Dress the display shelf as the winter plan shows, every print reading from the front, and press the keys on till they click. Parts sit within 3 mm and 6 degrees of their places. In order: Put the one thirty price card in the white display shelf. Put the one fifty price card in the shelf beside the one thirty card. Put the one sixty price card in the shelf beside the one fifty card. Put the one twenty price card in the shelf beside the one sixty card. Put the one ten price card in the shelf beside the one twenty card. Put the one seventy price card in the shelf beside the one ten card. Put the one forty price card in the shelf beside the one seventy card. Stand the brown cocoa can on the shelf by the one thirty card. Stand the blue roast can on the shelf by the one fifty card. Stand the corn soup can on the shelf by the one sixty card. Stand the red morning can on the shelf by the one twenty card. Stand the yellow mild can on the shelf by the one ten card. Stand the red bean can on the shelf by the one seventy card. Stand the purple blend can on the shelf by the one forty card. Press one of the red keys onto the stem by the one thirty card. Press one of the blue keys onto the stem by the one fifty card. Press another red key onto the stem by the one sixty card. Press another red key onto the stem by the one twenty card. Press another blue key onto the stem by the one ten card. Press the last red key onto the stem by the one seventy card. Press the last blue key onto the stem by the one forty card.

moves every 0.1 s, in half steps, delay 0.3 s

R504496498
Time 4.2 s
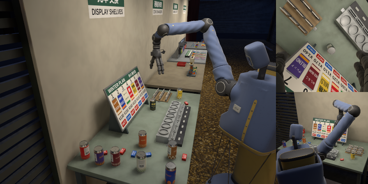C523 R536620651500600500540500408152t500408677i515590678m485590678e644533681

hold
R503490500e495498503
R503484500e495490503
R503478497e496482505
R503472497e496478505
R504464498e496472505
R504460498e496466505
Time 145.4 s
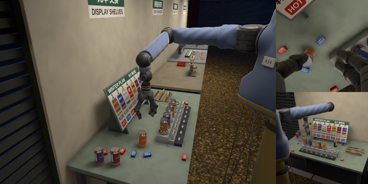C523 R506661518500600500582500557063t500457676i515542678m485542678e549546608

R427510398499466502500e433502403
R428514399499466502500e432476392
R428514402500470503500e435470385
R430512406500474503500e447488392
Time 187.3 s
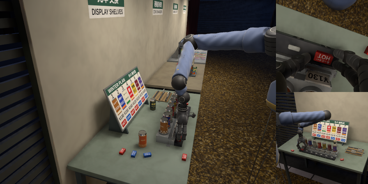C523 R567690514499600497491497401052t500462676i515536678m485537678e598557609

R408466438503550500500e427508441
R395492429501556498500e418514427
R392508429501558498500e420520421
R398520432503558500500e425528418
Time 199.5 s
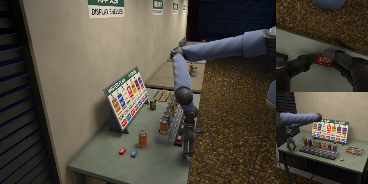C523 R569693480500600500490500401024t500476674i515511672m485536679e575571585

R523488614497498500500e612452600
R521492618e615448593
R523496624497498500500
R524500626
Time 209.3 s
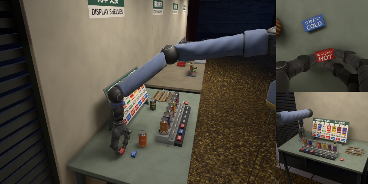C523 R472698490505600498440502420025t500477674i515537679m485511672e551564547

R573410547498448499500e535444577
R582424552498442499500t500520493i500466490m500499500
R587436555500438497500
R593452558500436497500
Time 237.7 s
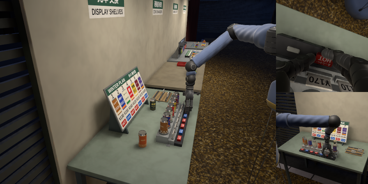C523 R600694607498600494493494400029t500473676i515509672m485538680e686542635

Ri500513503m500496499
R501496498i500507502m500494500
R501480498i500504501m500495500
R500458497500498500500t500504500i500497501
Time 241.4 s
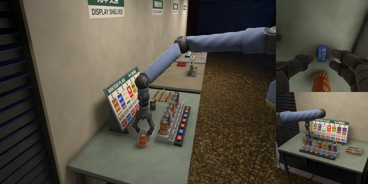C523 R508695526501600500599499484036t500470676i515529678m485528678e578558591

R506496502
hold
hold
hold
R501504498500498500500
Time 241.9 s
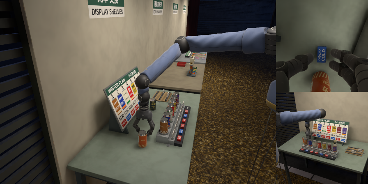C523 R508695527501600500599499484036t500470676i515529678m485528678e579558592

R500510497t500502500i500498499m500499500
R501514498500498500500i500497499m500498500
R501516498i500496500m500497500
R501514498i500499500m500499500
R503508497t500504499i500497499m500497499
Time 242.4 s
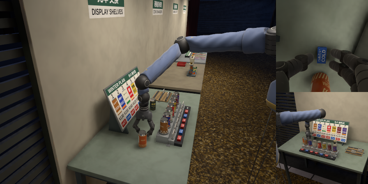C523 R508697527501600500599499485034t500471676i515528678m485528678e578559591

R504502498t500501500i500499500m500499500
Rt500504499i500497499m500497499
Rt500501501i500499501m500498501
Rt500503501i500497501m500497501
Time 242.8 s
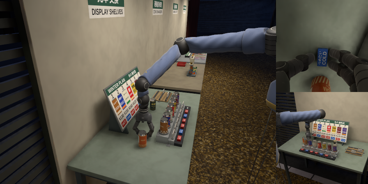C523 R508700527501600500599499486029t500473676i515525677m485525677e578561590

R501498498t500503501i500497501m500497501
Rt500504500i500495500m500495500
Rt500502500i500499500m500499500
Rt500503499i500497499m500497499
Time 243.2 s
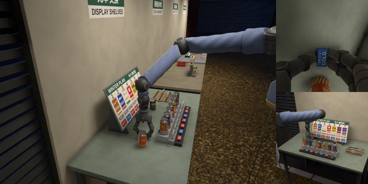C523 R508700527501600500599499486023t500476677i515522678m485522678e578561590

Rt500507497i500495498m500495498
Rt500510496i500493497m500493497
hold
Ri500493498m500493498
R504496498
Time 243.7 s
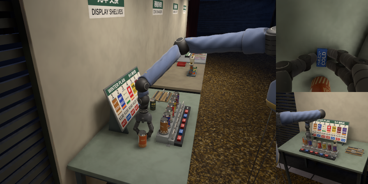C523 R508700527501600500599499486020t500478676i515520678m485520678e578561590

Re495496496
hold
R501496498
hold
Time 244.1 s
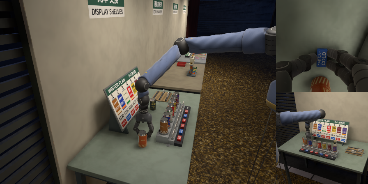C523 R508700527501600500599499486019t500478676i515520678m485520678e577560590

hold
R503482500
R505470504
R512472526
R521484547500502500500
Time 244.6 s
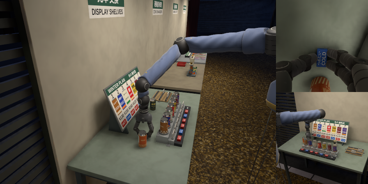C523 R508700527501600500599499486019t500478676i515520678m485520678e577559590

R519502545
R512516529
R507520511
R503516500
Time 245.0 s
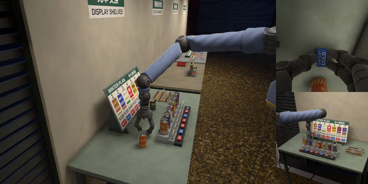C523 R510696534500600500599500485019t500478676i515520678m485520678e583557596

hold
hold
R504498501
hold
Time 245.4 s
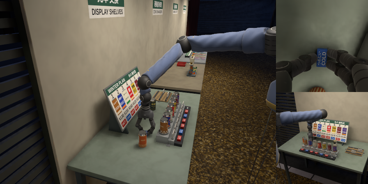C523 R511701536501600500599499485019t500478676i515520678m485520678e583559596

hold
hold
R503498497
hold
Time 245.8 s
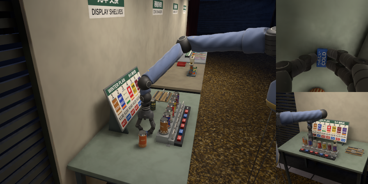C523 R511700537501600500599499485019t500478676i515520678m485520678e583559596

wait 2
R501500498t500504499i500496499m500496499
Rt500501500i500499500m500499500
Rt500498500i500502500m500502500
Rt500497500i500503500m500503500
Rt500496500i500504500m500504500
Rt500496500i500504500m500504500
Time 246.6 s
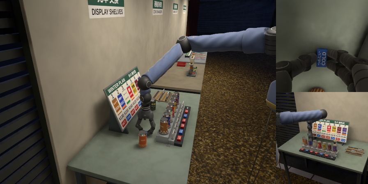C523 R511701536501600500599499485021t500477676i515521678m485521678e583559596

Ri500504500m500504500
hold
R504484498t500499500
R503468500502502501500
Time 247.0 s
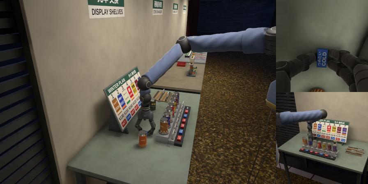C523 R511701536501600500599499485030t500473676i515525678m485526678e583559596

R503466500500518500500
R504476498500546500500
R504484498500566500500e500500500
R504490498500574500500
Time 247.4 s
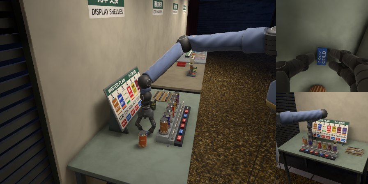C523 R511696536500600500598500479032t500472676i515527678m485527678e584557597

R504490498500576500500
R507490501500576500500
R508490499500574500500t500491500i500509500m500509500
R508490499500570500500t500488500i500512500m500512500
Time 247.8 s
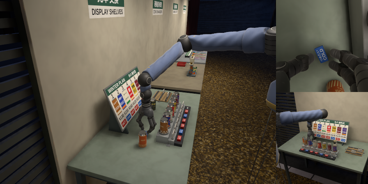C523 R512694536500600500573500431032t500472676i515527678m485527678e585558598

R508496499500562500500i500510500m500510500e500502500
R505498497500550500500
R503502497500536500500
R504506498500520500500
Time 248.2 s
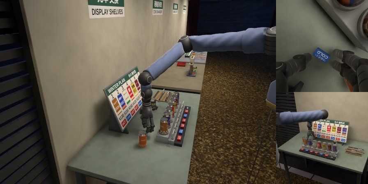C523 R513693537501600500527500404053t500462676i515537678m485537678e587558599

R503502500500508500500
R503498500
hold
hold
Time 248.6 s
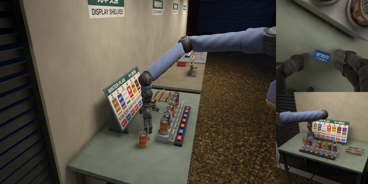C523 R513695537501600500509500400056t500460676i515538678m485538678e586559599

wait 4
R504502498500502503500
R504510498
R504516498t500503500i500497500m500497500
R503518497
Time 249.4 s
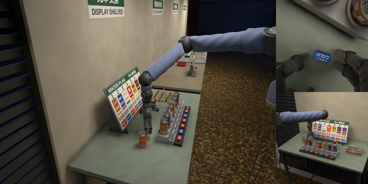C523 R513695536500600500509500400056t500460676i515538678m485538678e587559599

R501514498t500505499i500495499m500495499
R503508500t500514497i500489498m500489498
Rt500503500i500497500m500497500
Rt500497501i500502501m500502501
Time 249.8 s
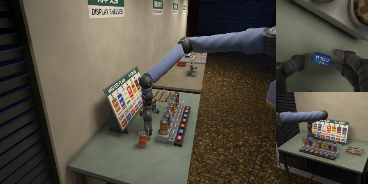C523 R513699536500600500508500400050t500463676i515535678m485535678e586561598

Rt500496502i500499501m500502501
R501498498i500496500
Ri500494500
Rt500511497i500494498m500491498
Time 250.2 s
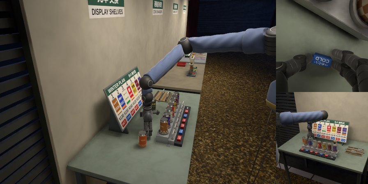C523 R513700536500600500508500400045t500465676i515532678m485534678e586561598

Rt500504500i500498500m500496500
Rt500501500i500496500m500494500
Rt500498501m500501500
Rt500504499i500499500m500497499
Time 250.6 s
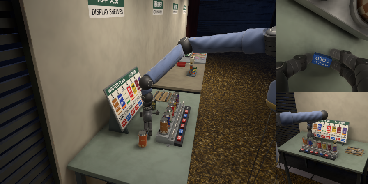C523 R513700536500600500508500400038t500469676i515526677m485532678e586561598

R503498500t500515495i500493497m500490497
Rt500525492i500486495m500482495
Rt500526490i500483494m500477493
Rt500524491m500475492
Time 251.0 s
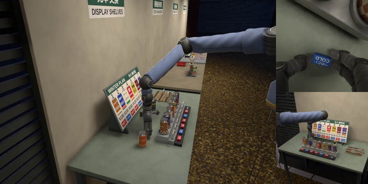C523 R513700536500600500508500400035t500469676i515523677m485532678e586561598

Ri500493498m500471491
Rm500469491
Rt500521492
R501494498
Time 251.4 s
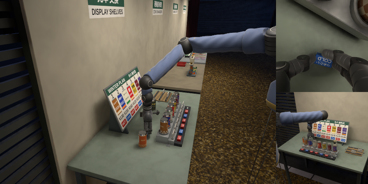C523 R513700536500600500508500400023t500475675i515507671m485535678e586561598

R503478500
R504456501
R512420508i500499500m500466489
R521392515500502500500
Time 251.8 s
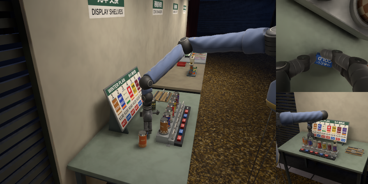C523 R513699537500600500508500400022t500476675i515505671m485536679e586561599

R538384532e552456547
R555390547498502499500e567454554
R569406561498504499500
R578422572498504499500
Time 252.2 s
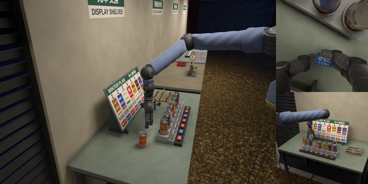C523 R518678541499600500507500400022t500476675i515505671m485536679e595553607

R587440580498504499500
R592454586498506499500
R595466586
R596476587498504499500e619478546
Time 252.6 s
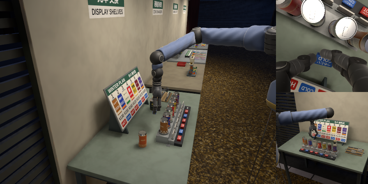C523 R534661556498600498505499400021t500476675i515505671m485536679e617544621

R596484587497506497500
R598488589
R596494587498504499500
R595500589498506499500e618476516
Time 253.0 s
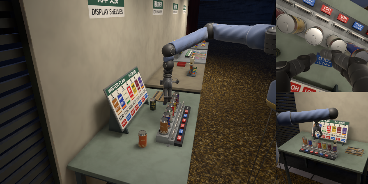C523 R555655576498600497501497400021t500476675i515505671m485536679e645538631

R596506587498504499500e619476512
R595512586498504499500t500519493m500465488e613476507
R595522586498504499500e602478500
R592536583500504500500e592482497
